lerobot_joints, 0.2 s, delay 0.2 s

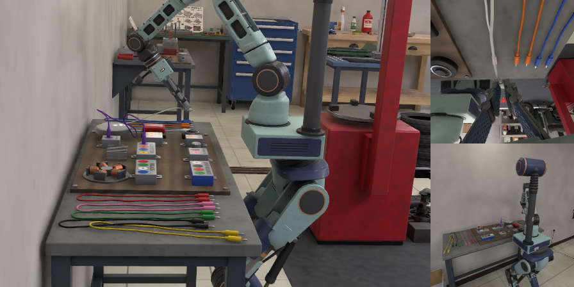R joints 24 32 -8 101 -14 81 -39, 290 -243 98, -61 1 -79, 18 -97 -15, 11. Torso joints 306. Base. Camera 440 2002 548, -12 -96 -25, -99 11 5
{"j1.pos": 23.5, "j2.pos": 31.5, "j3.pos": -8.1, "j4.pos": 101.2, "j5.pos": -14.0, "j6.pos": 81.1, "j7.pos": -38.6, "grip.pos": 8, "t1.pos": 305.9, "forward.pos": 0.0, "left.pos": 0.0, "turn_left.pos": 0.0}

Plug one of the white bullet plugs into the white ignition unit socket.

{"j1.pos": 23.9, "j2.pos": 19.5, "j3.pos": -2.7, "j4.pos": 110.9, "j5.pos": -8.7, "j6.pos": 78.1, "j7.pos": -50.2, "grip.pos": 0, "t1.pos": 305.9, "forward.pos": -0.1, "left.pos": 0.0, "turn_left.pos": 0.0}
